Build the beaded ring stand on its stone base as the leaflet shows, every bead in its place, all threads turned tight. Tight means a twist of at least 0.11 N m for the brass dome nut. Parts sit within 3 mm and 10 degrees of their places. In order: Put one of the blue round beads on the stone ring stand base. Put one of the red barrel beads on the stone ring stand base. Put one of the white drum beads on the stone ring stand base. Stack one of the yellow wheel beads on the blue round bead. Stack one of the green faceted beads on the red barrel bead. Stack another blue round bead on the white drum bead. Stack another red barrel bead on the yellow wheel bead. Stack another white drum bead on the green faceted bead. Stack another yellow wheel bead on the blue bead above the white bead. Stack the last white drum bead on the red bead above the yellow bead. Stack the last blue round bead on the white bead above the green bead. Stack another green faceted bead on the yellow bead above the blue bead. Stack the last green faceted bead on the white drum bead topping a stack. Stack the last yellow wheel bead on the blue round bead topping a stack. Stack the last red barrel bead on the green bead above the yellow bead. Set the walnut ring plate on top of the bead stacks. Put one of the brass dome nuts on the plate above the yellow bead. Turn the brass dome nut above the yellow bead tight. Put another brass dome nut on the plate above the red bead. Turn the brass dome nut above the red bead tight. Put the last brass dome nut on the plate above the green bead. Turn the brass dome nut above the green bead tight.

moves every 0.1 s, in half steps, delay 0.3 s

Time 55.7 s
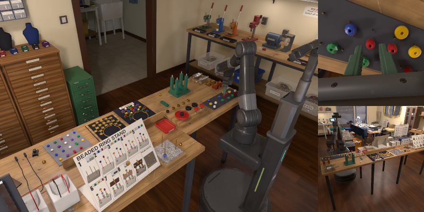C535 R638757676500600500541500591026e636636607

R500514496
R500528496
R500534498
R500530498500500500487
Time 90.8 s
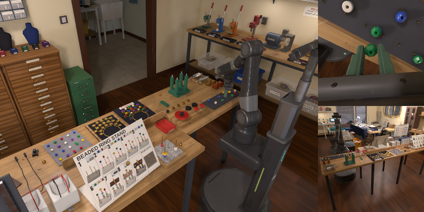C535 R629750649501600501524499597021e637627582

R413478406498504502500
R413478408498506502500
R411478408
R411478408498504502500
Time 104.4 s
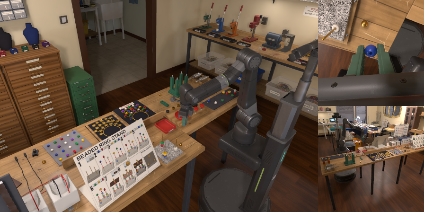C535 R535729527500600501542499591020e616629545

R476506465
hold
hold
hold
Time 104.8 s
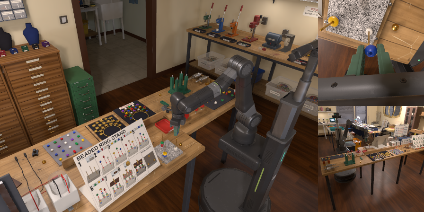C535 R525731512500600500542499591020e606634537

hold
R500500500
R500500502
hold
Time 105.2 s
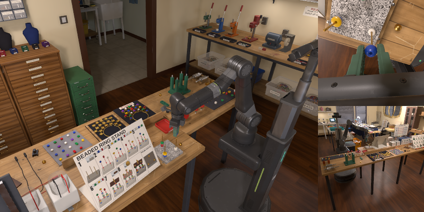C535 R525731513500600500542500591020e606634537

hold
hold
R508512501
R512524501
R510522501
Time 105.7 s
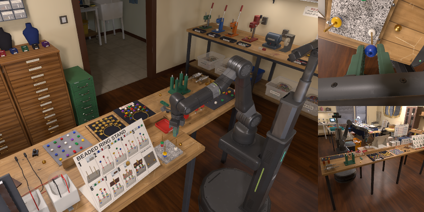C535 R525732513500600500542500591020e606634537

R504520500
R502532500
R500548502
R502562502
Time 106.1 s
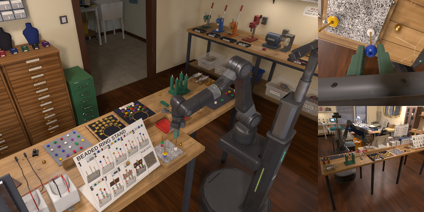C535 R527736513500600500542500591020e605634536

R502570502
R502560502
R502542502
R502522502
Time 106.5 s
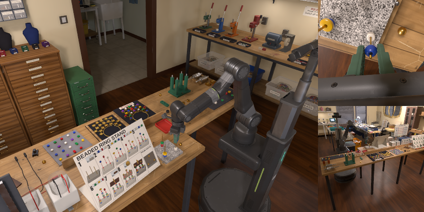C535 R527748513500600500542500591020e599638533

hold
hold
hold
R502498500500500500510
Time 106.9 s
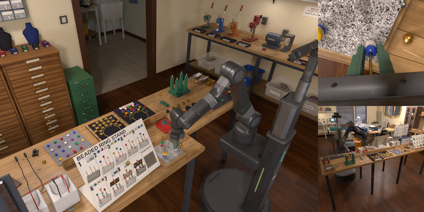C535 R527756513500600500542500591020e597639531

R502498500500500500509
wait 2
R500480502
R502450502
R506418505500500500497
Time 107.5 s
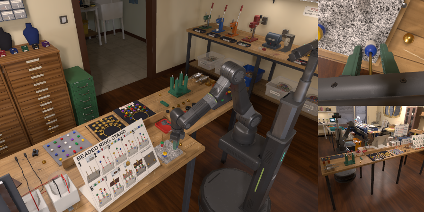C535 R527756513500600500542500591029e597639531

R507392509
R525400533
R551438570
R570470596
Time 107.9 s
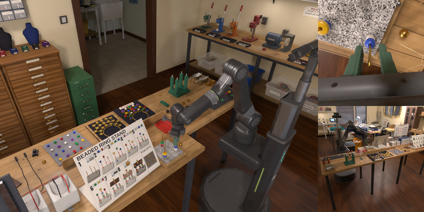C535 R527743513500600500542500591026e605634536

R575484605
R575496607
R575506607
R575514607
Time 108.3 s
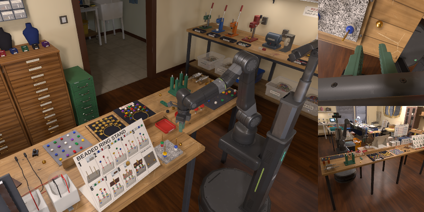C535 R541730532500600500542501591026e621627548

R573518606
R573520606
R573520606
R573520606
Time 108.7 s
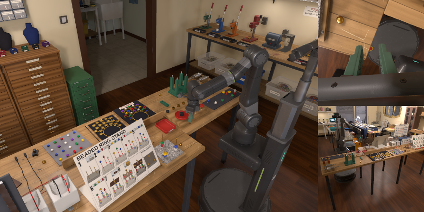C535 R555732553500600499542501591026e635624556

R573520606
R573520606
R573522606
R573520606
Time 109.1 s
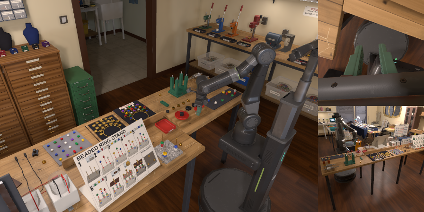C535 R571736576500600499542501591026e645623558

R573520606
R573520608
R573522608
R573522606
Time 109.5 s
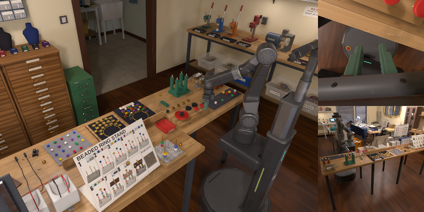C535 R587740599499600499542501591026e646623559

R573520608
R573520608
R573520608
R573520606
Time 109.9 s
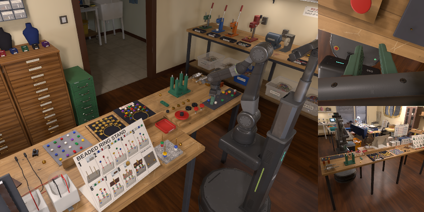C535 R603745623499600499542501591026e639624567

R573520606
R573522606
R573522606
R573520606
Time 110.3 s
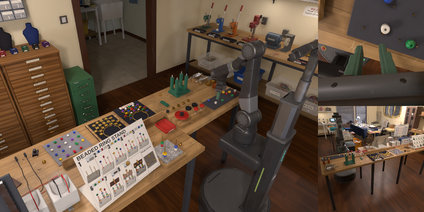C535 R621750649499600499542501591026e635627584

R573520606
R566520596
R554516578
R537510552
